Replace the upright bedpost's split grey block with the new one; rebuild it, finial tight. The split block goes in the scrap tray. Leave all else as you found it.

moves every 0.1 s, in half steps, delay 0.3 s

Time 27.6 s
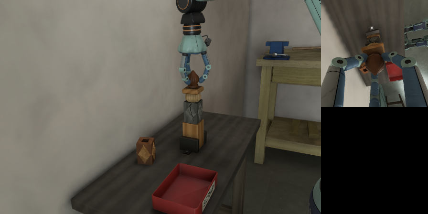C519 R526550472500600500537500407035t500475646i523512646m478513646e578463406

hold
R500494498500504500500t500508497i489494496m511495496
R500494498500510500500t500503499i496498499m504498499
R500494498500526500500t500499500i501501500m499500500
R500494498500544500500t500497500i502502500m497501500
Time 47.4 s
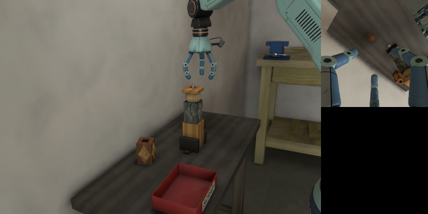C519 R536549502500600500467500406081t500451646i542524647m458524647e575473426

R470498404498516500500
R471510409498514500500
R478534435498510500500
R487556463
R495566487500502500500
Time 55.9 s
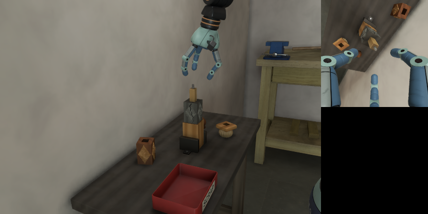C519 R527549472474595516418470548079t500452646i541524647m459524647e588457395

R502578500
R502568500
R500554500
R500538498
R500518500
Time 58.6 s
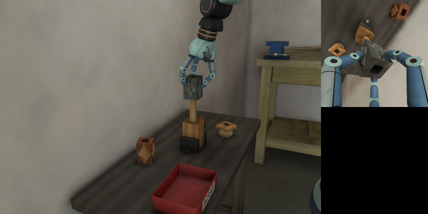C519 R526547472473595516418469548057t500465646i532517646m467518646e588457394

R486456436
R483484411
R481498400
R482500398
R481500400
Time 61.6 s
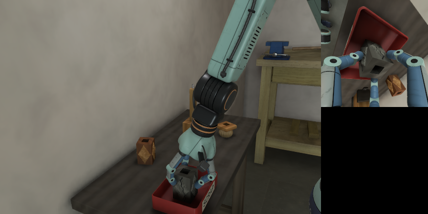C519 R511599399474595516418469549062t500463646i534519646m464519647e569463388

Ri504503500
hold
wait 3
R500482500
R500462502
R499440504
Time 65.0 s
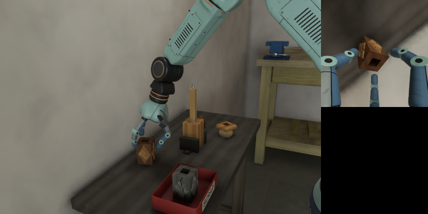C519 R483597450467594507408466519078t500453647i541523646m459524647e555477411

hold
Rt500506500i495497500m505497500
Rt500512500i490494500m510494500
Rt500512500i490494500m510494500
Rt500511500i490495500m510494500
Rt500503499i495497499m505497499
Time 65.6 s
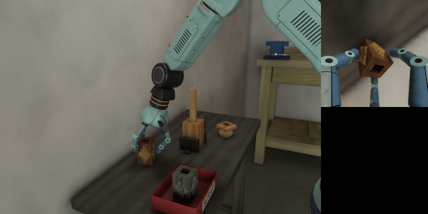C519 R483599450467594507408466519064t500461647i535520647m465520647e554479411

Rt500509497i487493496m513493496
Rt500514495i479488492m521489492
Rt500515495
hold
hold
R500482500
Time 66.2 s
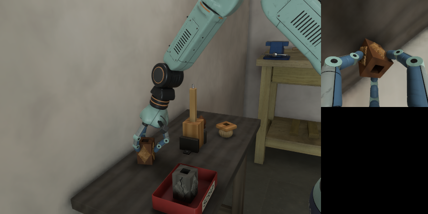C519 R483599450467594507408466519057t500465646i533518646m468518646e554479411

R500460500
R500436500
R500416500500502500500
R500404500500506500500
R500400500500508498500
R500398500500508498500
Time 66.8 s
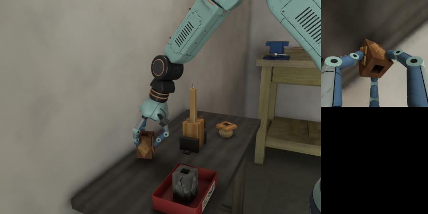C519 R483589449467594507408466519057t500465646i533518646m468518646e560473408

R500398502498510500500
R502398502498510500500
R509400506500510498500i479491493m520491493
R522404513500512498500
R535410519500512500500
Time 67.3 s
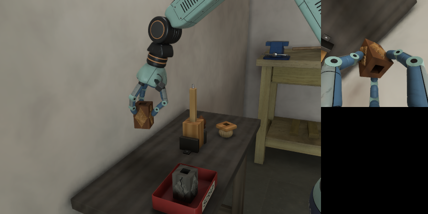C519 R483561450468594509410467527057t500465646i533518646m468518646e571465401

R551424529500512500500
R566440536500512498500
R580458540500512498500
R587476544500512498500
R589490546500510498500
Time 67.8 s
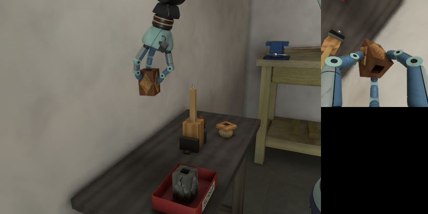C519 R493537455470595513413467537057t500465646i533518646m468518646e581459396

R587498546500510500500
R581506543500510500500
R574512539500508498500t500513496m521492493
R548520526
R522526513500502498500
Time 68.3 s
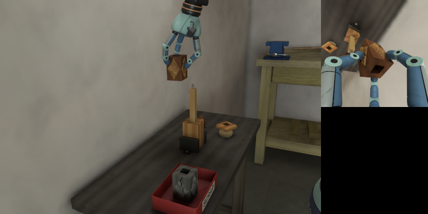C519 R517533467471594516417467545057t500465646i533518646m468518646e590456391

R507518504
hold
hold
hold
R500514500
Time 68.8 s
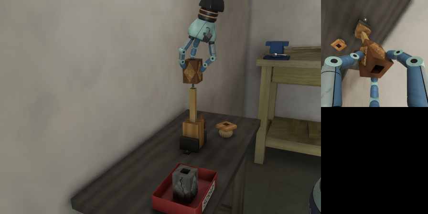C519 R526538472473595516418468548057t500465646i533518646m468518646e590456392

R500530498500502502500
R500532498
R500524500500500500500
R500526500
R500532500
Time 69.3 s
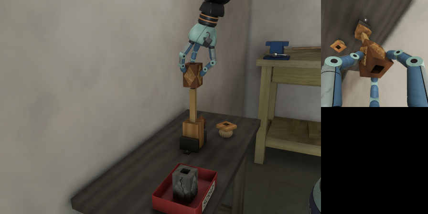C519 R526543471472595516419468549057t500465646i533518646m468518646e590456392

R500550498
R500566498
R500574498
R498574498t500512496i478491492
R498570498
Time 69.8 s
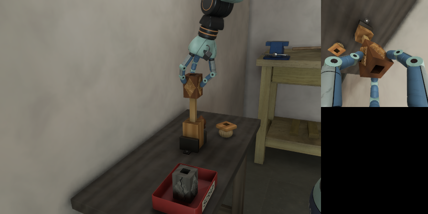C519 R526556472472595517419468548057t500465646i533518646m468519646e587457396

R500564498
R500550498
R498532498t500509498i484493495m517494495
R500516498t500503499i494498499m506498499
Rt500499500i501500500m499500500
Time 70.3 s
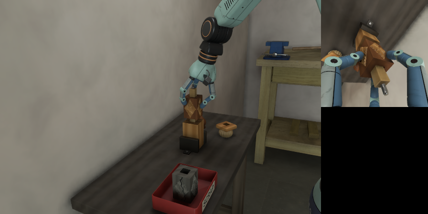C519 R526573472473595517419468549057t500466646i532519646m467519646e582461403

Rt500497500i503501500m498501500
R498502498t500495500i504502500m496502500
Rt500488500i509505500m492505500
Rt500490500i506504500m492505500
Rm496503500
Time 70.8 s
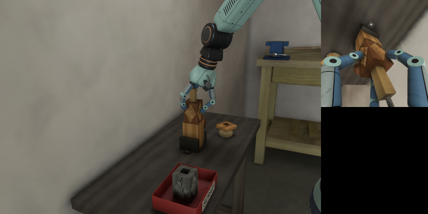C519 R526574471472595517419468549065t500461646i536520646m463520647e581461404

Rt500498501m500501500
hold
Rm501499500
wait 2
R500480500
R500458500
R500430500
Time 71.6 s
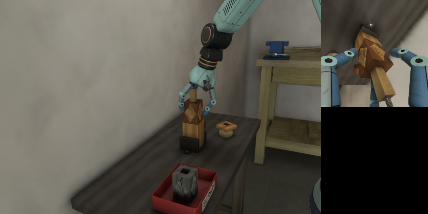C519 R526574471473595516419468549079t500452647i541524646m459524647e581461404

R500410502
R502398502
R507400505500496498500t500499500i501500500m500501500
R533424521501486494500
R560452536502476490500
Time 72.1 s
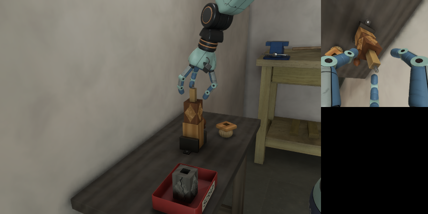C519 R526554471472595517419468548079t500452647i541524646m459523647e587457396

R573480545503470486500m499500500
R577500546503466484500
R571514543501466486500
R566524540501466486500
R558534536501464486500
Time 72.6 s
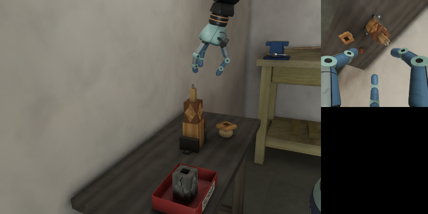C519 R542542480478597513407475528080t500452647i541524646m459524647e589457396

R551544531501464486500
R542556527500466488500
R533568521500466488500
R524582515500466488500
R516594509498466487500
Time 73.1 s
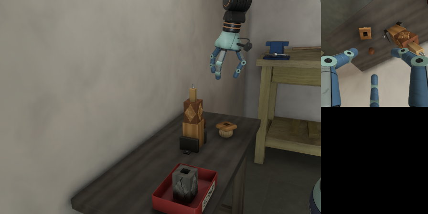C519 R558555490487599506401488492080t500452647i541524646m458524647e588460407

R507600504498468489500
R502602502498468491500
R498600500498470491500
R498590500497474493500
R500568500499480496500
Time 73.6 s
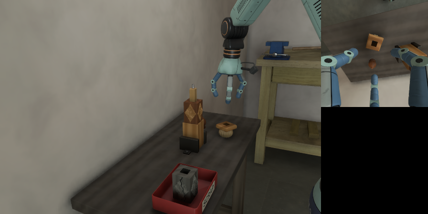C519 R562579491495600502407496463080t500452647i541524646m458524647e583467421

R500544500499486496500
R500520498
R500506500
hold
hold
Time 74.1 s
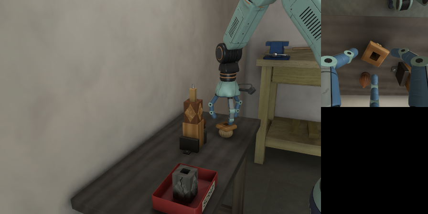C519 R562596491500600499414500449080t500452647i541524646m458524647e578474430

R498514500
R498532500
R498548500500498500500
R500556500
R500548500
R500534500
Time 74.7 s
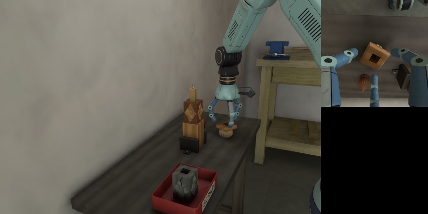C519 R561600491500600500414500449080t500452647i541524646m458524647e577477433

R500516500
hold
hold
Rt500512500i490494500m510494500
hold
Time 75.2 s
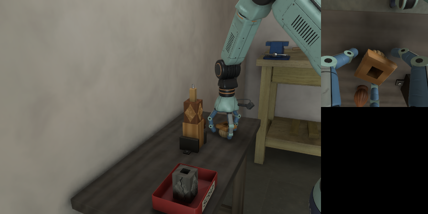C519 R561610491500600500415500448080t500452647i541524646m458524647e575481437

Rt500512499i490494500m510494500
Ri490495500m510495500
Rt500506500i496498500m505497500
Rt500500501i500501500m501499500
Rt500505499i494497498m506497498
Rt500510496i487492495m513493495
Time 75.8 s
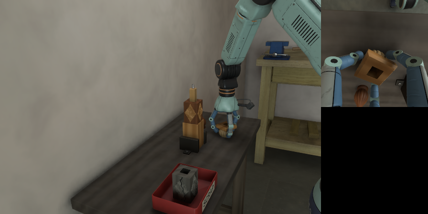C519 R561610492500600500415500448053t500465647i530517647m470517647e575481437

Rt500514495i482489493m518490493
hold
Rt500512496
Rm516491494
hold
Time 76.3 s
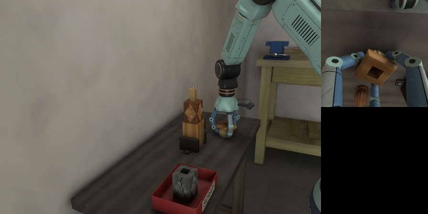C519 R561610491500600500415500448050t500467646i529517646m472516646e575481437

hold
R500482500
R500460500
R500434500500498500500
R500412500500496500500
R500400500500492500500
R500396500500486500500
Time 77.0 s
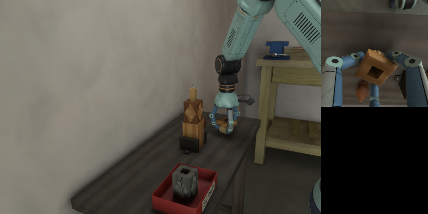C519 R561601491500600500415500448050t500467646i529517646m472516646e577477433

R500396500500484498500
R500394500498484498500
R494394499498484500500
R487398493498484500500
R473402484498482498500
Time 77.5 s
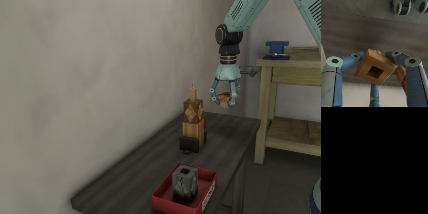C519 R561570491501600500423501436050t500467646i529517646m472516646e583466419

R456412477498478498500
R439428467500478500500
R427448459498480500500
R416466453498480498500
R412484452498482500500
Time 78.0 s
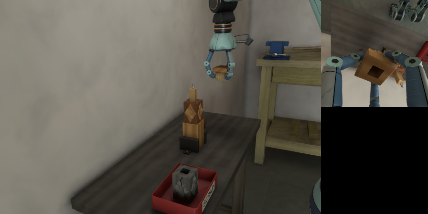C519 R550546485502600500436501423050t500467646i529517646m472516646e584461409

R414498452498484500500
R425510458500486500500
R451522472
R476526487500496502500
R493518496
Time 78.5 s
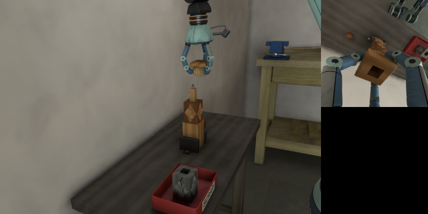C519 R529544473503600500448502414050t500467646i529517646m472516646e579463406

R498506500
hold
hold
R502514500
R504528501498502500500
R504528501
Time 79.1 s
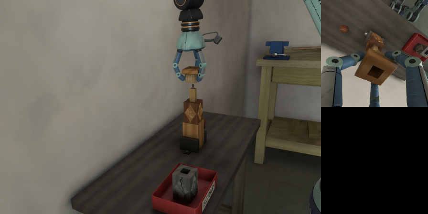C519 R525547472503600500450501414050t500467646i529517646m472516646e577463407

R502524500i484489494
R500522498
R498524500
R498528502
R498528502
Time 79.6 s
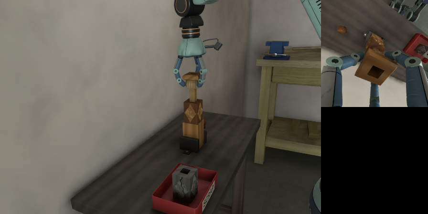C519 R526554472503600499449500414050t500467646i529516646m472516646e576464408

R498522500
R500516500
R500514500
R500514500
R502514498
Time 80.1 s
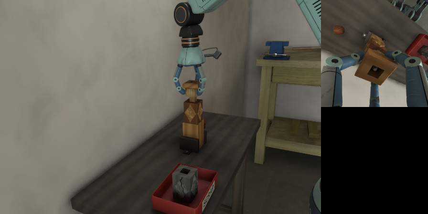C519 R526561472503600499449500414050t500467646i529516646m472516646e574466410

R503516496t500510497i488493496m511493496
R502510498t500503499i496497499m504498499
Rt500499500i501500500m499501500
Rt500497500i503501500m498502500
R500502500t500495500i504502500m496502500
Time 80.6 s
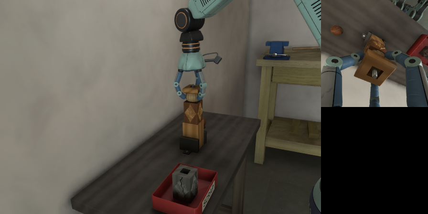C519 R526565472503600499449500414051t500466646i530516646m471517646e574466411

Rt500486500i512507500m488507500
Rt500489500i510506500m489506500
Ri507505500m492504500
Ri502502500
hold
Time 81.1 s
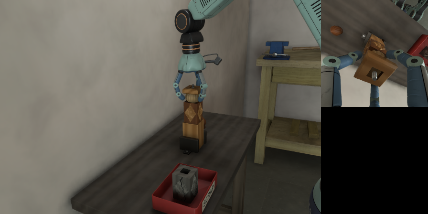C519 R526565472503600499449500414074t500454646i539522646m462522646e574466411

hold
hold
R500482500
R500458500
R500432502
R502418509500498500500t500506500i495497500m505497500
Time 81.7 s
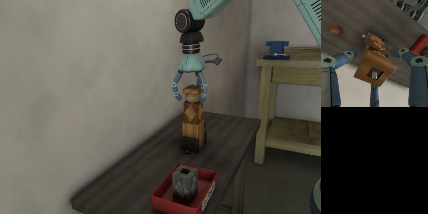C519 R526562472503600499449500414079t500452646i541523646m459524646e574466411

R513432539500492500500t500501500i498499500m502499500
R524456574500486500500t500506499i492496499m508496499
R528482593498484500500t500505500i496498500m504498500
R531498600500482502500i496498500m504498500
R531514598500480502500t500504501i497498501m503498501
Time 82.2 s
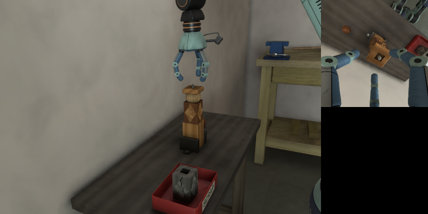C519 R530546483502600499456500410069t500457646i536521646m464521646e576465411

R530528594500478500500t500504501i497498501m503498501
R526550585502478500500t500505499i494496499m506496499
R522570574502478502500t500501500i499500500m501499500
R516586554502478502500t500501500i499500500
R509598535502480502500t500499500i501501500
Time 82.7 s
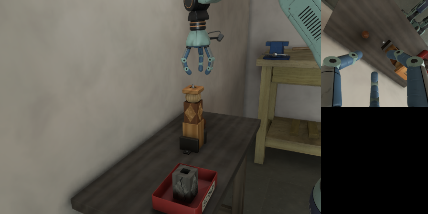C519 R537552506502600499472499404057t500463647i532518647m468518647e574476430

R505602515502482502500
R503604505502484500500
R500600500502486500500
R500592500502488500500
R500570500502492502500
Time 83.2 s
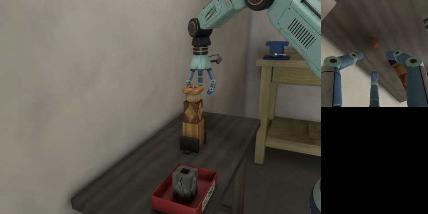C519 R540578515501600499490499400057t500463646i531518646m468518647e572486440

R500546498500494502500
R500520498
R498506500
R500500500502500500500
hold
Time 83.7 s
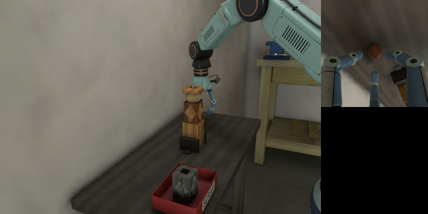C519 R540595515500600499498499400057t500463646i531518646m468518647e570491444

hold
R498514498
R497530495
R497546495
R497552495
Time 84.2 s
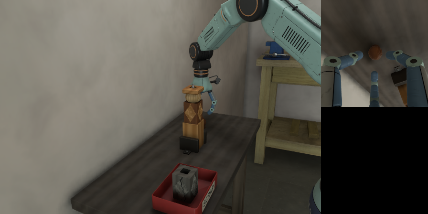C519 R540596514500600500498500400057t500463646i531518646m468518647e570491444

R498546498
R500532500
R500516500
hold
hold
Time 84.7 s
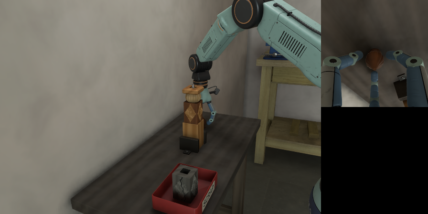C519 R539608514500600500498500400057t500463646i531518646m468518647e568497447

R502500500t500505500i496497500m505497500
Rt500511500i490494500m511494500
Rt500511500
Rt500502500i499500500m502499499
Rt500503499i495497498m505497498
Rt500506497i491494496m508495496
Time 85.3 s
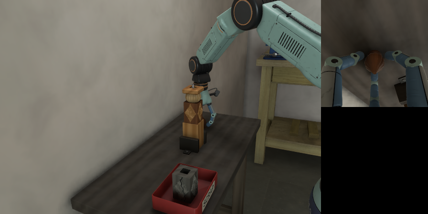C519 R540608514500600500498500400040t500472646i524514647m476514647e568497447

Rt500509497i489493496m510494496
Rt500509497i489494496m510494496
Ri488493496m511494496
Rt500510497i488493495m512494495
hold
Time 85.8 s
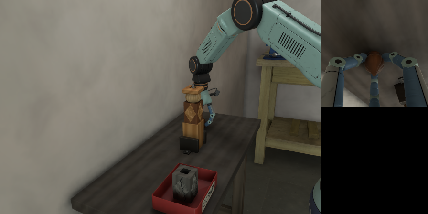C519 R540608514500600500498500400035t500474646i522513646m479512645e568497447

R500498500t500506498i492495497m507496497
R500482500
R500458500
R500430500500498500500
R500408502
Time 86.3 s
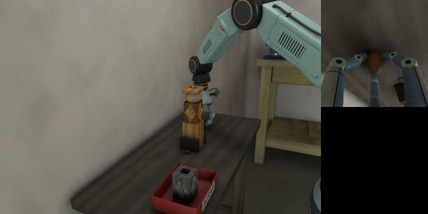C519 R540608514500600500498500400035t500474646i522513646m479512645e568496447

R500398502500494500500
R498394500498492500500
R498392500498492498500
R498394500500490498500t500508498i490494496m510495497
R498394491500488500500t500509497i488493495m511494496
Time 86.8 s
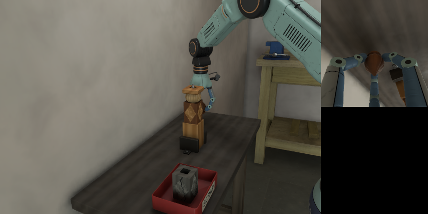C519 R539582514500600500502500400035t500474646i522513646m479512645e572486440

R496394481498486500500t500510497i488492495m512494496
R489404465498484500500m512494495
R482416447500482500500
R478434426500478500500
R473452411498476500500
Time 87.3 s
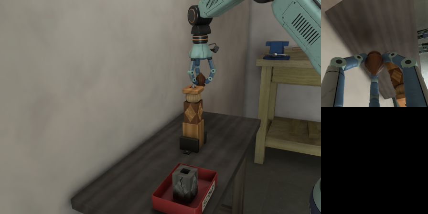C519 R538556511500600500512500401035t500474646i522513646m479512646e575477432

R470472404498476500500t500508497i489494496m510494496
R469490400498476500500t500509496i487493495m511493495
R470502404500478500500
R474510413500480500500
R483520444498484500500
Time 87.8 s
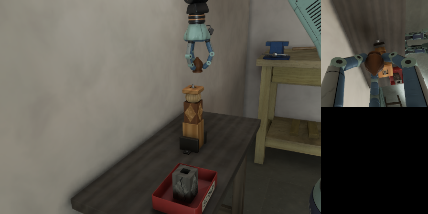C519 R531542488500600500533500406035t500474646i523513646m479512646e577466413

R491526472498490500500t500508498i490494496m509495496
R496518491498496502500t500507498i491494497m508496497
Rt500506498i492495497m507496497
hold
hold
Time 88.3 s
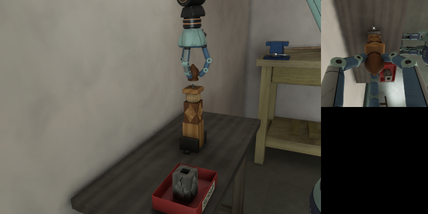C519 R526547472500600500547500412035t500474646i522513646m479512646e578462406

R502506500
R502512498
R500512498
R500510500
R500510500
